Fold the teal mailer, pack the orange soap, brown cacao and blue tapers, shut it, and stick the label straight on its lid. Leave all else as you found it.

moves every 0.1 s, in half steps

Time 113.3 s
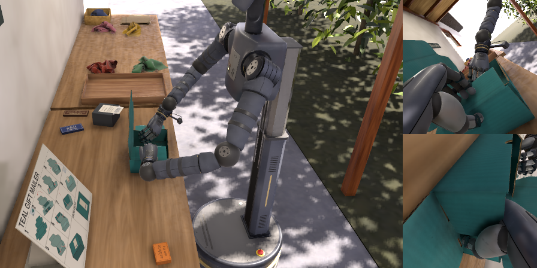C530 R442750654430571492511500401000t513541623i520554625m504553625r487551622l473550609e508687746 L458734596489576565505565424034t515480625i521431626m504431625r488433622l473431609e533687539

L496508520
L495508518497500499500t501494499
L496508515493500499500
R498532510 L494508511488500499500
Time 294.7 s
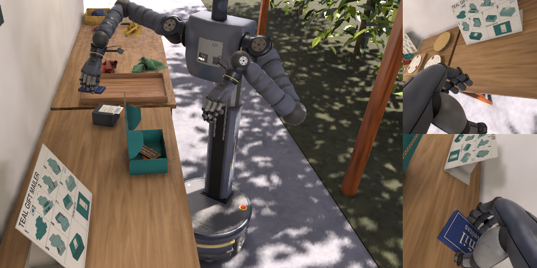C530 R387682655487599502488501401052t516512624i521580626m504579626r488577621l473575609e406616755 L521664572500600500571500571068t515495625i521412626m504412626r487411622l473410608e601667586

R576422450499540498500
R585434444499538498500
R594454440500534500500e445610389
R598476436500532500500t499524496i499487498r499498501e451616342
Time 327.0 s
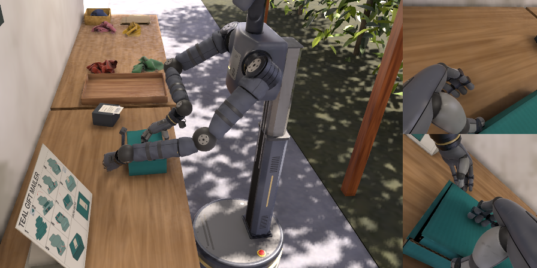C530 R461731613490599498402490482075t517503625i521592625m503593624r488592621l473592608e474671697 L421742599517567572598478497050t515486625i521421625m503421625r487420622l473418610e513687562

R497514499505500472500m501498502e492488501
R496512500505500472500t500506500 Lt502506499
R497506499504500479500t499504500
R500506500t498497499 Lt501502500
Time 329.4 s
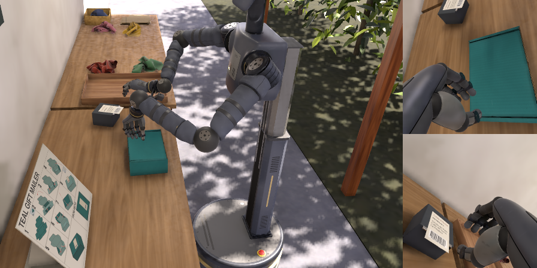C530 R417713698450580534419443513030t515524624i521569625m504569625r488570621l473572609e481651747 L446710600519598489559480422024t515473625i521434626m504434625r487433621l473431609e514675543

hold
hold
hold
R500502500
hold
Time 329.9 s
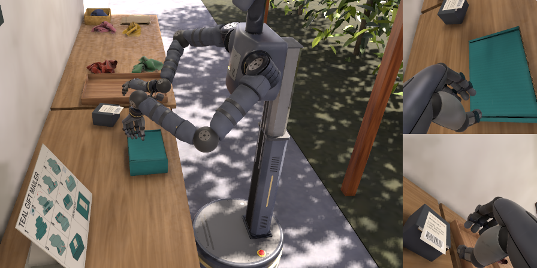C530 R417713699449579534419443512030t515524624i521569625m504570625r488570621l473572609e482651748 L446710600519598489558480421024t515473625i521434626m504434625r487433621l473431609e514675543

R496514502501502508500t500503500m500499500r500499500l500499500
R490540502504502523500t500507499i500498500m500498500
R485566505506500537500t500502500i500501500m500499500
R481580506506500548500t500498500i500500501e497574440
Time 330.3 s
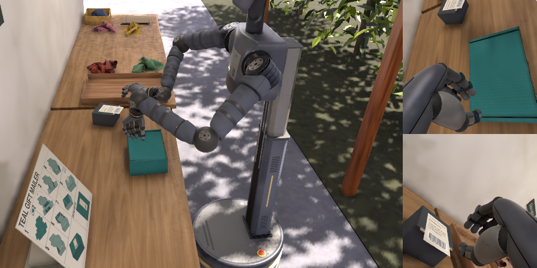C530 R414720700438569537429430512024t515529624i521568625m504568625r488569621l473571609e482659743 L446710600519598489558480421024t515473625i521434626m504434625r487433621l473431609e514675543

R476582506507500550500e499580426
R465572505506498543500i500499500e504578421
R460556505506498532500e507562429
R465534505505500520500
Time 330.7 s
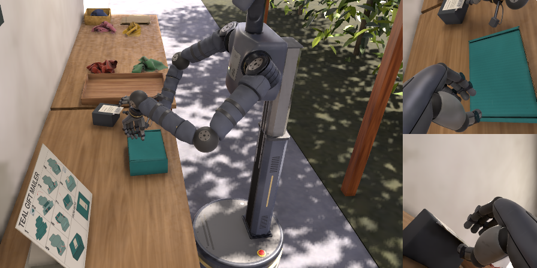C530 R406734701419544538455411507028t515525624i521568625m504568625r488569621l473571609e482675726 L446710600519598489558480421024t515473625i521434626m504434625r487433621l473431609e514675543

R476516504502502510500
R489506505
hold
hold
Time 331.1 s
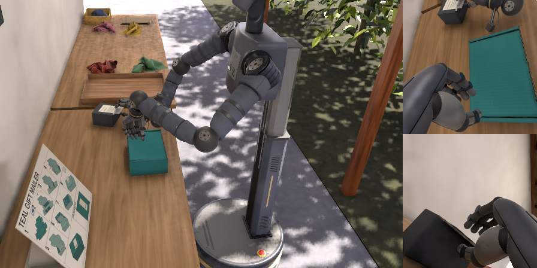C530 R403736702417540540459409507028t515525624i521568625m504568625r488569621l473571609e483678722 L446710600519598489558480421024t515473625i521434626m504434625r487433621l473431609e514675543

hold
Rt500505500i500495500m500495500r500496500l500495500
hold
Ri500495500m500495500r500496500l500495500
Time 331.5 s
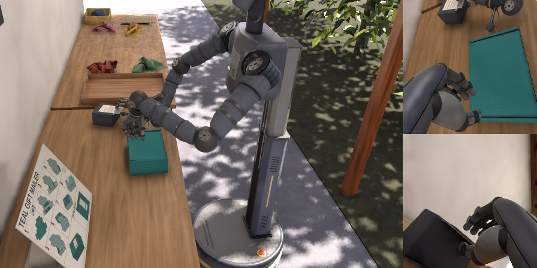C530 R403736702418541540459409507019t515529624i521564625m504564625r488565621l473567609e483678722 L446710600519598489558480421024t515473625i521434626m504434625r487433621l473431609e514675543

Rt500504500i500495500m500495500r500496500l500495500
Ri500495500m500495500r500496500l500495500
Rt500504500i500495500m500495500r500496500l500495500
Rt500504500i500495500m500495500r500496500l500495500
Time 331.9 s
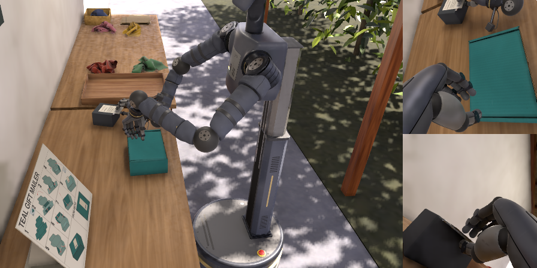C530 R403736702418541540459409507009t515533624i521558626m504558626r488561621l473560609e483678722 L446710600519598489558480421024t515473625i521434626m504434625r487433621l473431609e514675543

Rt500504500i500495500m500495500r500496500l500495500
Rt500504500i500494500m500494500r500496500l500495500
Rt500504500i500495500m500495500r500496500l500495500
Rt499504500i500499499r500496500
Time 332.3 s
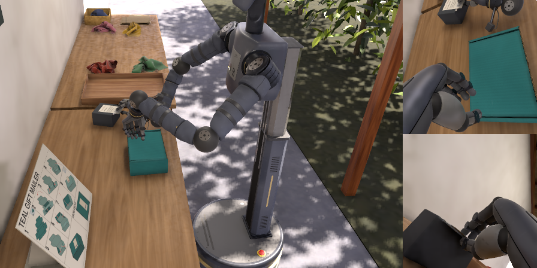C530 R403736702418540540459409507001t515537625i521554626m504552626r488555621l473554609e483678722 L446710600519598489558480421024t515473625i521434626m504434625r487433621l473431609e514675543

Rt500502499i500496498m500499499r500493500l500495500
Rt500506498i499494498m500498498r500492500l500495500
Rt501509497i499492498m500497498
Rt501511496i499491497m500496498
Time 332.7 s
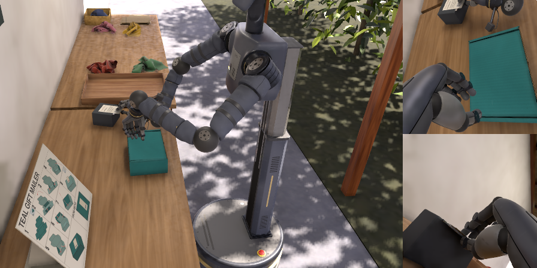C530 R403736702418540540459409507000t515539624i521553626m504552625r487548622l473549609e483678722 L446710600519598489558480421024t515473625i521434626m504434625r487433621l473431609e514675543

hold
Rr500498499
Rt501509497
hold
R502494499499498498500
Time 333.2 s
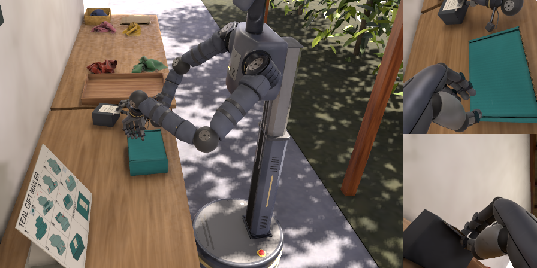C530 R403735702417540540459409506000t515539624i521553626m504551625r487548622l473549609e483678722 L446710600519598489558480421024t515473625i521434626m504434625r487433621l473431609e514675543

R505472498498498495500
R514444496499500492500
R526414495497500488500e486428572
R539402485498498486500e489424568
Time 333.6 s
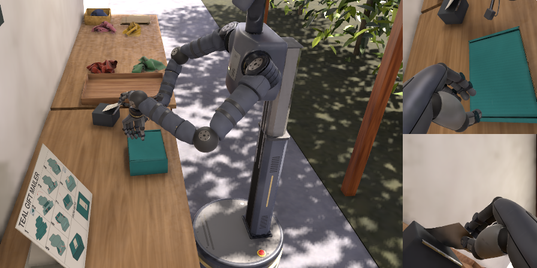C530 R407721701420547538452413508000t515540624i521551625m504551625r487546621l473549609e481668733 L446710600519598489558480421024t515473625i521434626m504434625r487433621l473431609e514675543

R550416460500494489500e494444545
R558442434499490494500e492472512
R563474415499488498500e495508485
R563494401501486502500e509544472
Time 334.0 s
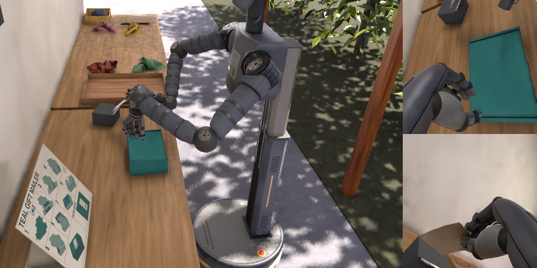C530 R420711685420551532448415504000t515540624i521551625m504551625r487546621l473549609e479662737 L446710600519598489558480421024t515473625i521434626m504434625r487433621l473431609e514675543

R564502399501486502500e524568470
R563500401499486503500e534578469
R563500401499486503500e543580463
R565500401500486504500e549580458
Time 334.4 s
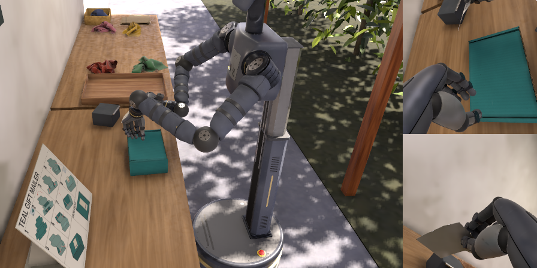C530 R434710663417550523448414499000t515540624i521551625m504551625r487546621l473549609e486678729 L446710600519598489558480421024t515473625i521434626m504434625r487433621l473431609e514675543

R565502401500486504500e557578452
R562502400499486503500e565576449
R563500401499486503500e562566443
R563502401502486504500t500509497e542548437
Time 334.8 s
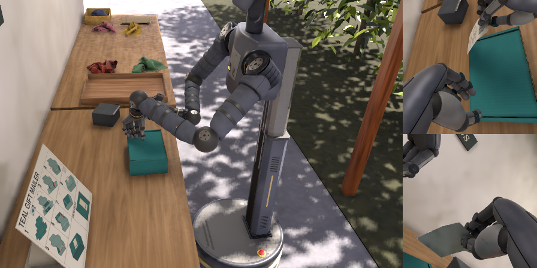C530 R448710641414548515450413494000t515540624i521551625m504551625r487546621l473549609e500695717 L446710600519598489558480421024t515473625i521434626m504434625r487433621l473431609e514675543

R560504400500484504500e522528431
R543512410499486503500e510516434
R511528436500492500500
R490532463500496500500
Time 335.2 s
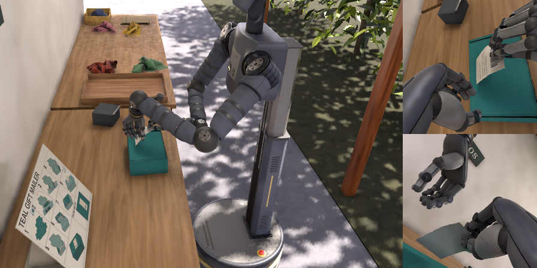C530 R454713624412547508453413490000t515540624i521551625m504551625r487546621l473549609e503699703 L446710600519598489558480421024t515473625i521434626m504434625r487433621l473431609e514675543

R489518485
R497506497
hold
hold
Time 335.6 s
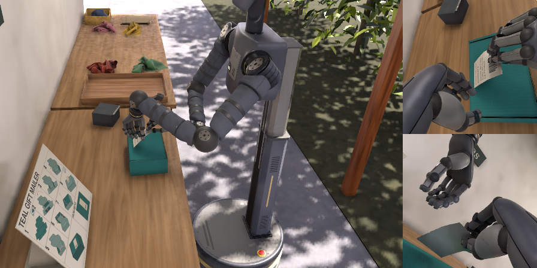C530 R453714623412547508453412490000t515540624i521551625m504551625r487546621l473549609e503700701 L446710600519598489558480421024t515473625i521434626m504434625r487433621l473431609e514675543

hold
R499512503500502500500
R500522504500506500500
R503526503
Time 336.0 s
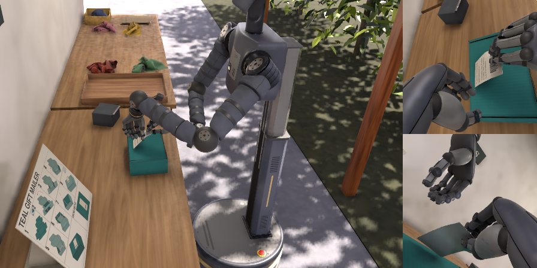C530 R453717623412547510452413491000t515540624i521551625m504551625r487546621l473549609e504700701 L446710600519598489558480421024t515473625i521434626m504434625r487433621l473431609e514675543

R505526502
R510528502
R514528502
R517528503
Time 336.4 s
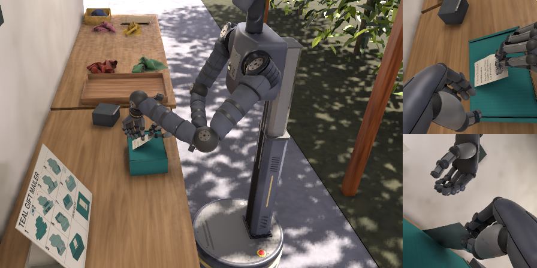C530 R456723624412547510452412491000t515540624i521551625m504551625r487546621l473549609e507702700 L446710600519598489558480421024t515473625i521434626m504434625r487433621l473431609e514675543

R516530502
R516528502
R514522502
R508512503
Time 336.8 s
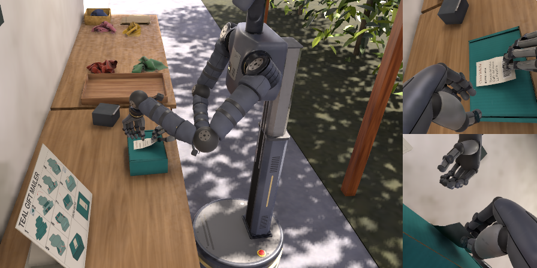C530 R459728624412547510453412491000t515540624i521551625m504551625r487546621l473549609e510703699 L446710600519598489558480421024t515473625i521434626m504434625r487433621l473431609e514675543

R503506501
hold
hold
R498502501 L501524526
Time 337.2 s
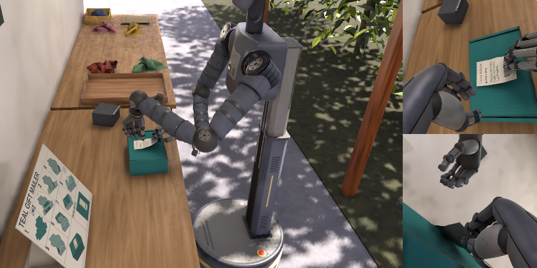C530 R459728624412547510452412491000t515540624i521551625m504551625r487546621l473549609e510703699 L446710600519598489558480421024t515473625i521434626m504434625r487433621l473431609e514675543

R496502502500498500500 L501546552499500498500
R494502505500496500500 L501562570
R494502505500496500500 L499568575
L499576562
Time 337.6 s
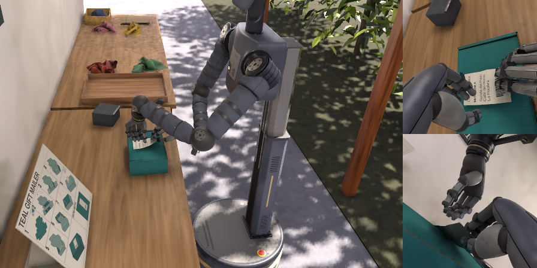C530 R458728625412547508453412490000t515540624i521551625m504551625r487546621l473549609e510703701 L446724615520597488558479421024t515473625i521434626m504434625r487433621l473431609e512680552

L499576538
L502562514
L502542504
Rt500511497i500496499 L505532498i501496501m500498501
